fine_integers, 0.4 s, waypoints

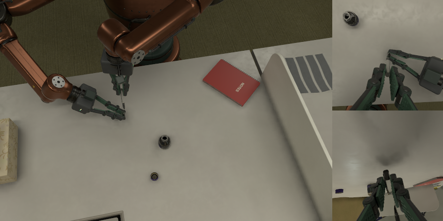R 603 -210 48, 28 77 -57, -95 30 -5, 14. L 600 -180 218, 4 -4 -100, -28 -96 3, 11. Camera 1187 -152 1138, -46 11 -88, 19 98 2
60331,-20980,4771,-13545,18024,6462,1418,60029,-18029,21780,30735,-4368,753,1127

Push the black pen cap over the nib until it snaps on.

59722,-21027,3437,-12952,18469,6928,1050,60541,-19403,19609,30931,-5448,79,929
